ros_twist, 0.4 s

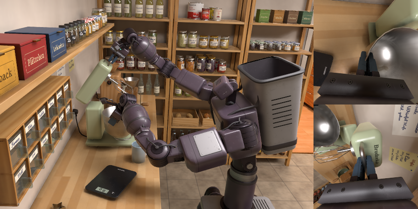R 778 -252 502, 60 -2 -80, 80 0 60, 10. L 758 -70 204, 51 -27 -82, -27 -95 14, 4. Camera 573 1334 838, -3 -94 -35, -100 2 4

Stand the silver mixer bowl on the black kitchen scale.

right_twist: {linear: {x: 0.001, y: 0.002, z: 0.000}, angular: {x: 0.00, y: 0.00, z: 0.00}}
right_gripper: {position: 0.000}
left_twist: {linear: {x: 0.043, y: 0.220, z: 0.059}, angular: {x: -0.03, y: 0.00, z: 0.15}}
left_gripper: {position: 0.000}
